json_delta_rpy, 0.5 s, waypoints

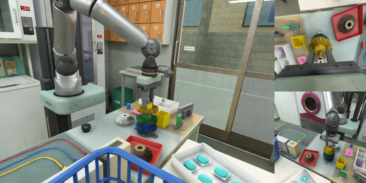R 540 68 141, 0 0 -100, -1 -100 0, 35. Camera 891 -463 399, -58 75 -31, 78 62 4

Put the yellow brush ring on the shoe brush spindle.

{"arm": {"position": {"x": 0.1, "y": 0.2, "z": -13.8}, "rotation": {"roll": 0.0, "pitch": 0.0, "yaw": -0.2}, "grip": 0.00}}
